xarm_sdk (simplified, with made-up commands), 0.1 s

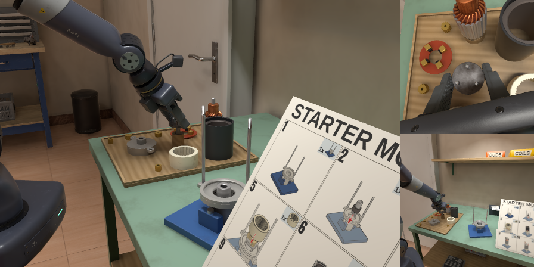R 436 257 83, 41 40 -82, 70 -71 0, 45. Camera 577 -656 394, -9 93 -35, 100 9 -1
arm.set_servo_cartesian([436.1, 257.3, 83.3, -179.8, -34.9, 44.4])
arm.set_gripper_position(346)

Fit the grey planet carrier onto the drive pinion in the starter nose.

arm.set_servo_cartesian([435.5, 257.1, 112.1, -179.9, -35.0, 44.4])
arm.set_gripper_position(269)
